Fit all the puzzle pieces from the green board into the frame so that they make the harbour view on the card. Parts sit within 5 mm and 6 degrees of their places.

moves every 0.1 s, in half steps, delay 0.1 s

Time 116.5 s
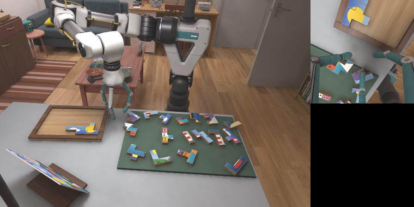C535 R468634431500600500493500600057t500465699i530518699m470518700e407553494

R571506527500400498500
R562508521500412498500
R552514518500426500500
R538520514500446500500
R527524510500464500500
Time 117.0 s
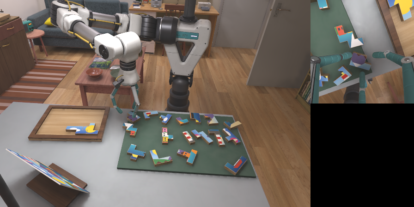C535 R479635435500600500439500579057t500465699i530518699m470518700e410552488

R515520506
hold
hold
hold
hold
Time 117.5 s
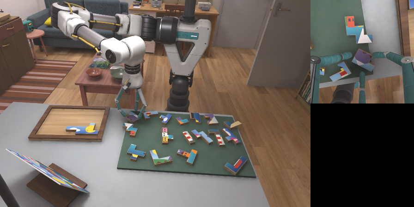C535 R483639437500600500427500569057t500465699i530518699m470518700e410553486

R504510503500498500500
R504522503e498504502
R504528503
R502524502
R504514501
hold
